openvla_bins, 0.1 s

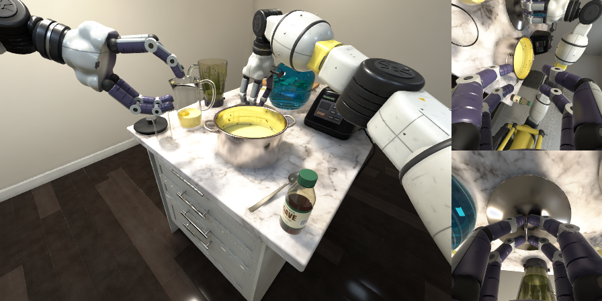R 139 -230 931, -4 70 71, -68 50 -53, 3, tips 29 -15 233, 29 14 232, -29 14 233, -29 -15 233. L -156 -183 536, 87 24 43, 43 -79 -44, 70, tips 29 48 234, 29 -48 234, -29 -48 235, -29 48 234. Camera 415, 0 -81 -58

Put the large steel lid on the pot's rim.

128 119 117 128 128 128 0 128 128 128 128 127 127 128 127 127 128 129 127 128 128 128 128 128 128 88 128 128 128 128 128 128 128 128 128 128 128 128
